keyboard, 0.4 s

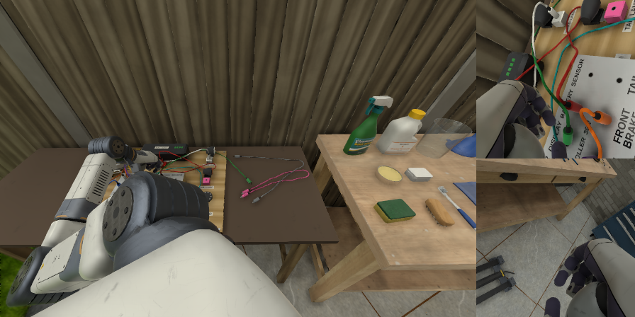R 538 356 -304, 0 100 0, 85 0 52, 6, tips 18 32 106, 18 62 108, 7 44 74, -10 40 66, -22 39 59. L -355 561 493, -19 98 -1, -57 -12 -81, 10, tips 18 -29 107, 18 -65 108, 6 -43 74, -10 -40 66, -22 -39 59. Base. Head 58 43. Camera 1448, 0 69 73, 100 0 0

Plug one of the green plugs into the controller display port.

L> d1 r3 s1 k7 e9
